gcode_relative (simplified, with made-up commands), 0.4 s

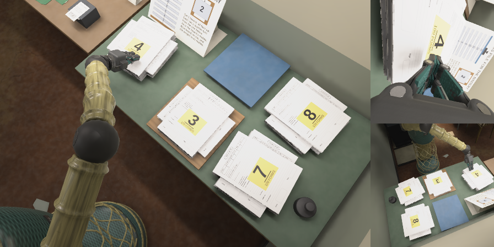R 900 321 131, 78 8 -63, 62 6 78, 0. Base. Camera 567 -406 1160, 22 28 -93, 67 -74 -7

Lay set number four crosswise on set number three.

G91 G1 X36.1 Y44.2 Z-16.1 A-0.4 B5.2 C0.4 S0.0
